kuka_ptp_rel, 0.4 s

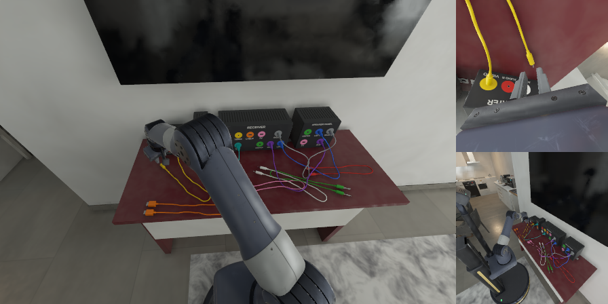R joints -35 58 54 3 45 -7, 610 396 58, 29 24 -93, -65 76 0, 22. Torso joints 403. Base. Head -6 46. Camera 22 147 676, 69 -7 -72, -10 -100 0

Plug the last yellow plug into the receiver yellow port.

PTP_REL {A1 -0.21, A2 0.15, A3 1.19, A4 -0.31, A5 -1.28, A6 0.81}
